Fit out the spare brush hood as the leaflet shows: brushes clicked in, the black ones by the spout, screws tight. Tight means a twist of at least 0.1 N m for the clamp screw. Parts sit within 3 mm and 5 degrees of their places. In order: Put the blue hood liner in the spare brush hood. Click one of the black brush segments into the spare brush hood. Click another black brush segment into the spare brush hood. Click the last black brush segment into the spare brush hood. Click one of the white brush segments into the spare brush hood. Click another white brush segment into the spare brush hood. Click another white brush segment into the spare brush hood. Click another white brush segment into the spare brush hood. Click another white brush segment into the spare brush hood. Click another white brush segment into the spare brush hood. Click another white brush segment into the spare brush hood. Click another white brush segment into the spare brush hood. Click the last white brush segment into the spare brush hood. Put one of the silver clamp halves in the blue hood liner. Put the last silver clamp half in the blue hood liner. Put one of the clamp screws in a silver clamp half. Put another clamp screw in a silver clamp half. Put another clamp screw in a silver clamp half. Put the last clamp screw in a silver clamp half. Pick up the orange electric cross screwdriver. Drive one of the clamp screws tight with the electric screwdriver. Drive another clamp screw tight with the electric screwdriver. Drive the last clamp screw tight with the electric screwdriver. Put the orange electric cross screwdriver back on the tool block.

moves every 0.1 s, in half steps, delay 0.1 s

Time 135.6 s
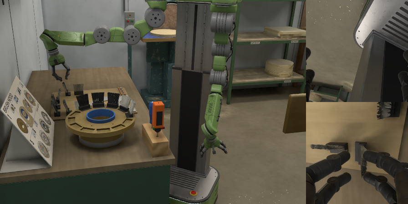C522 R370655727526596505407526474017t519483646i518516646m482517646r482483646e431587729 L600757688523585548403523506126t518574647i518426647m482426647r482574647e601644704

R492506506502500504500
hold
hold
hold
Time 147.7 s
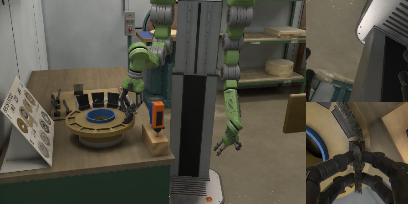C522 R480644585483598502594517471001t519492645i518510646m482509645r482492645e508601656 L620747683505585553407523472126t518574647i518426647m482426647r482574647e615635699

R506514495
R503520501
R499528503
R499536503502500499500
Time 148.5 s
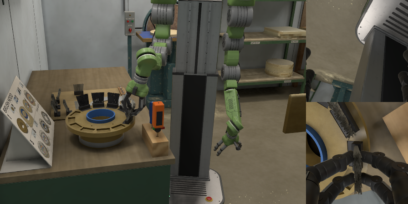C522 R481646584474596507592527472001t519492645i518509645m482509645r482491645e510601653 L620747683505585553407523472126t518574647i518426647m482426647r482574647e615635699

R497494503
R498492501
R499492503
hold
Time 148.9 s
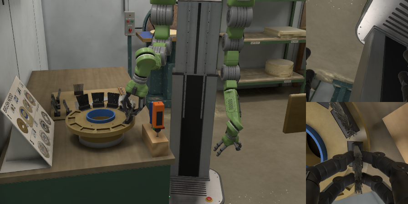C522 R481646584475597509592526472002t519492645i518510645m482509645r482492645e510600653 L620747682505585553407523472126t518574647i518426647m482426647r482574647e615635699

hold
R499494503t500521488i500468480m500469481r500531481
R499496503t500508497i500488495m500488495r500512495
Rt500499500i500500501m500500501r500500501
Rt500499500i500501500m500501500r500499500
Rt500498499i500501499m500501499r500499499
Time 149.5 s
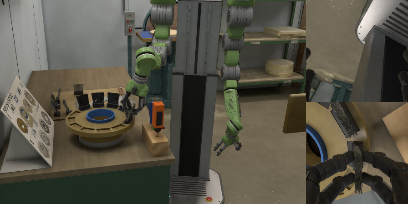C522 R481646584475597508592526472004t519491646i518511646m482511646r482491646e510600653 L620747682505585553407523472126t518574647i518426647m482426647r482574647e615635699

Rt500498500i500501499m500501499r500498499
Rt500497500i500502499m500502499r500497499
Rr500497500
R501496502r500498500
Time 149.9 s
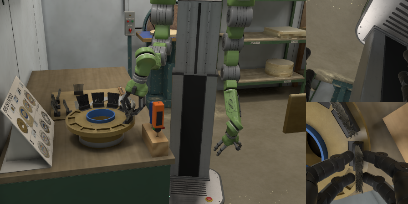C522 R481646584475597508592526472009t519488645i518514646m482514646r482489645e510600653 L620747682505585553407523472126t518574647i518426647m482426647r482574647e615635699

R503492501
R504482500
R506466499
R503452501
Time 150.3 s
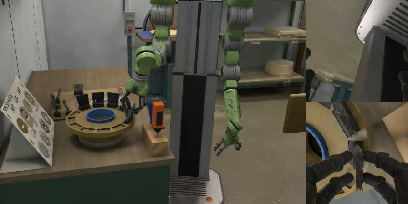C522 R481644584476597508592526472012t519487645i518515646m482515645r482487645e510599653 L620747682505585553407523472126t518574647i518426647m482426647r482574647e615635699

R492438506500502500500i500499500m500499500
R473434512499506498500r500499500
R448442521499510498500t500498501i500500501m500500501r500498501
R424458532500514500500t500497501i500501501m500502501r500497501
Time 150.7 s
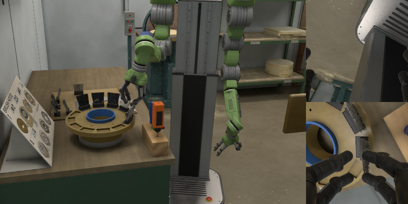C522 R479632584476597508592525470012t519487645i518515646m482515645r482487645e509592652 L620747682505585553407523472126t518574647i518426647m482426647r482574647e615635699

R402476546500516500500t500497501i500502501
R388492559499520498500
R389502569499522498500i500501500
R394508580500522500500t500499500r500499500e462502532
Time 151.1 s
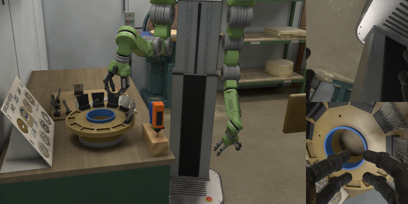C522 R460626593478597510588524459016t519484646i518516647m482516646r482484646e501589655 L620747682505585553407523472126t518574647i518426647m482426647r482574647e615635699

R400512591500520500500e468506536
R410512597500520500500e471522539 Le500498500
R420514606501522502500
R430516612501522502500
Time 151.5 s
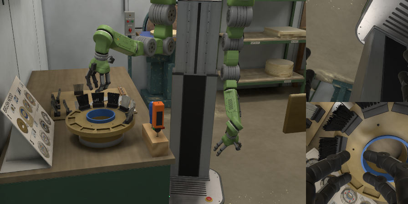C522 R438629612481597513581523446017t519483646i518517647m482516646r482483646e494591663 L620747682505585553407523472126t518574647i518426647m482426647r482574647e615635699

R437518618500522500500
R445518621500520500500e490528546 Le500498500
R453518624503520501500
R458520626503522501500
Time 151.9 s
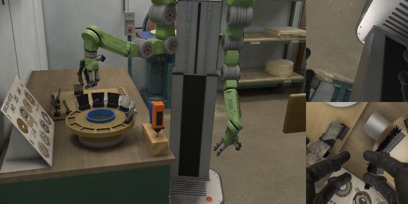C522 R424633636484598515572522434017t519483646i518517647m482516646r482483646e491596673 L620747682505585553407523472126t518574647i518426647m482426647r482574647e615634698

R460522627503522501500
R463524628503522501500
R466524629503522501500
R466524629503522501500
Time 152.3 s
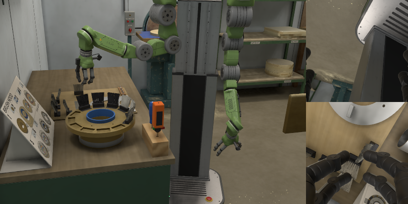C522 R415638663487597518560522423017t519483646i518517647m482516646r482483646e490601682 L620747683505585553407523472126t518574647i518426647m482426647r482574647e615634698

R468528628503520501500e489508534
R464530626503520503500
R461530625503522503500
R458532622503522503500
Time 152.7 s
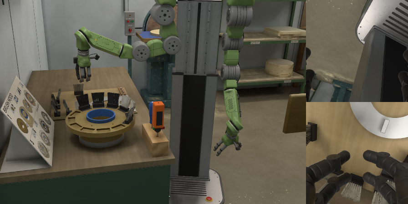C522 R408644691489597520548523415017t519483646i518517647m482516646r482483646e487604689 L620747683505585553407523472126t518574647i518426647m482426647r482574647e615634698

R454536617503520503500
R456538607502518504500
R460536588502514504500
R468530565503510503500
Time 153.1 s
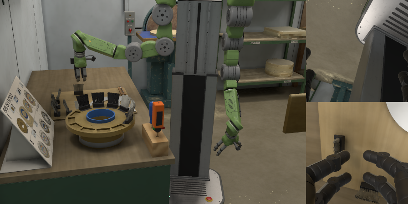C522 R398652716492597523534524409017t519483646i518517647m482516646r482483646e479606697 L620747683505585553407523472126t518574647i518426647m482426647r482574647e615634698

R479520540503508503500
R490512522
R496504506
R500500500
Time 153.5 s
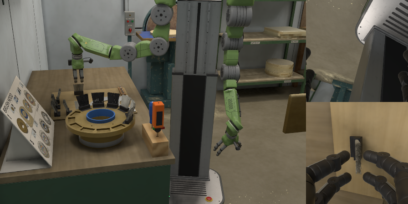C522 R393657726493597525528526407017t519483646i518517647m482516646r482483646e473607700 L619747683505585553407523472126t518574647i518426647m482426647r482574647e615634698

hold
hold
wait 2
R501500497
hold
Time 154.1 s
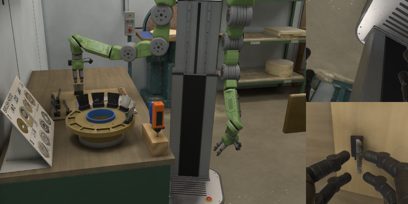C522 R393657726492597525528526408017t519483646i518517647m482516646r482483646e473607700 L620747683505585553407523472126t518574647i518426647m482426647r482574647e615634698

R501498497
hold
hold
R501512502
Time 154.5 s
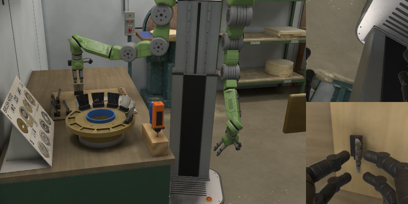C522 R393657726492597525528526408017t519483646i518517647m482516646r482483646e473607700 L620747683505585553407523472126t518574647i518426647m482426647r482574647e615634698

R502526504
R501536508
R499542512
R500536509
